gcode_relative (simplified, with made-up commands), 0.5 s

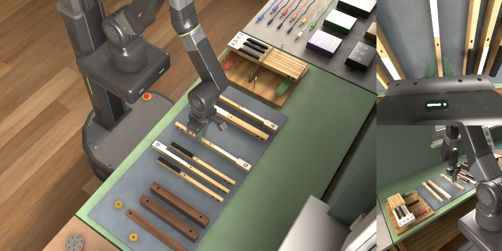R 493 -119 47, 0 0 -100, -2 -100 0, 18. Base. Camera 918 -766 1258, -33 45 -83, 81 59 -1

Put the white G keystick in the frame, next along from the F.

G91 G1 X-0.3 Y0.6 Z-13.2
